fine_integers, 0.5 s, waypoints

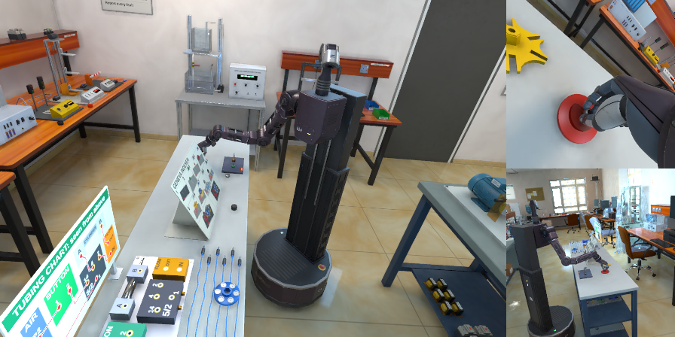R 388 -520 30, 0 0 -100, 70 -71 0, 6, tips 13 32 105, 19 51 104, 3 50 102, -8 34 56, -18 33 51. Base. Camera 1134 814 868, -57 -65 -51, -78 62 9
38801,-52032,3040,29035,11966,-20,612,1306,3171,10455,1869,5090,10362,258,4997,10186,-838,3374,5597,-1817,3291,5054,0,0,0

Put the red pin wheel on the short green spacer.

38548,-51693,6625,28851,12440,-18,0,1317,4146,10127,1823,4648,10221,324,4559,10016,-839,3375,5604,-1799,3293,5063,6,-4,1
